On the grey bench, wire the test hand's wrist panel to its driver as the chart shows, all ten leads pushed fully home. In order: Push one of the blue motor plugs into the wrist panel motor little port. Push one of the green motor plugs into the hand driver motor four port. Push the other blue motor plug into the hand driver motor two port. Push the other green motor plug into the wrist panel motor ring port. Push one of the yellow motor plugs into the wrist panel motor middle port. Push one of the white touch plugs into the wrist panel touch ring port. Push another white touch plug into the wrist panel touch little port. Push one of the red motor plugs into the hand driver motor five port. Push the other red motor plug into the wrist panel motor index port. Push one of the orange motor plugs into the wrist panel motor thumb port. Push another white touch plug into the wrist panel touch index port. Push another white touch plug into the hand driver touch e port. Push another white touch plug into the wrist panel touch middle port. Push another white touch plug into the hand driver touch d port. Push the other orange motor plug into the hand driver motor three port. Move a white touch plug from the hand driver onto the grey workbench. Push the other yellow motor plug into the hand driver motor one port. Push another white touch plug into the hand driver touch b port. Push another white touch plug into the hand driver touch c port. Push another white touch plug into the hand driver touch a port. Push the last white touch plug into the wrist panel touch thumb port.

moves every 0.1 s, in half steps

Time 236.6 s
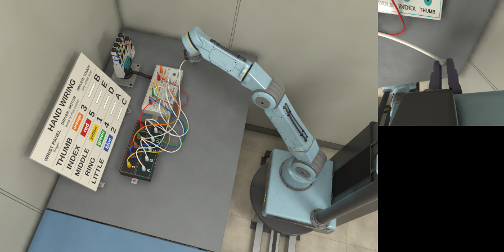C565 R507790462500597525491475596010e574764408

R449492503493526545500
R449496503494526547500e527486512
R448500501494526547500
R450498500495524544500
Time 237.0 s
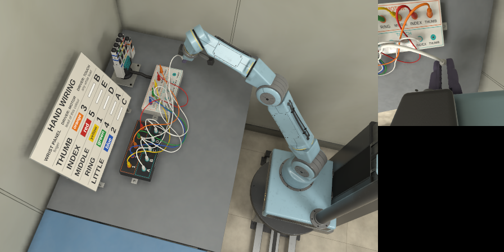C565 R496789463472593523518482597010e579762411

R450502500495524544500
R457522501494524542500
R466544501494522540500
R479562500497516531500
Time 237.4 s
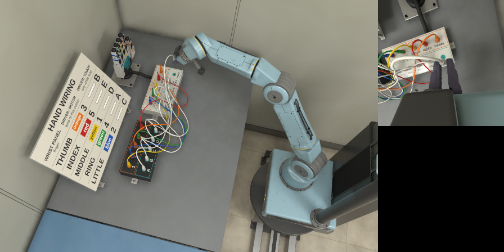C565 R487794463449582526539495592010e584758410

R495572498498510522500
R502564499500506512500
R502548499
R500524500
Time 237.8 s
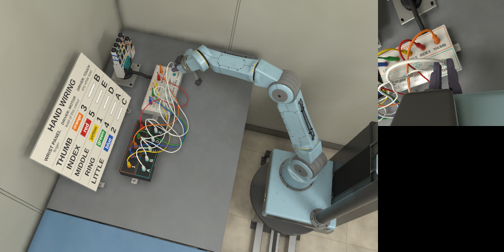C565 R486807463442576529544500590010e587756410

R500510500
hold
hold
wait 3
R502504499
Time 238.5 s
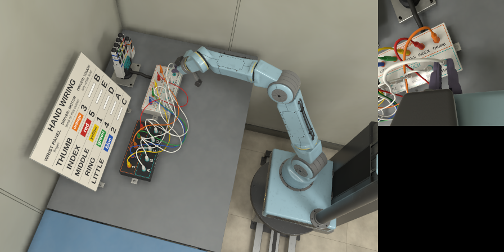C565 R486808463442576529544500590010e587756410

R502508499
R500510500497500499500
R500512500
R500510500500500500500
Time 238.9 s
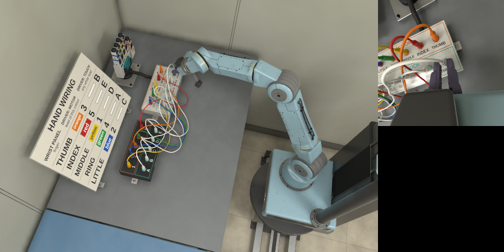C565 R486810463443577528544501590010e587757411

R500506500
R500506500
R500508500
R500506500
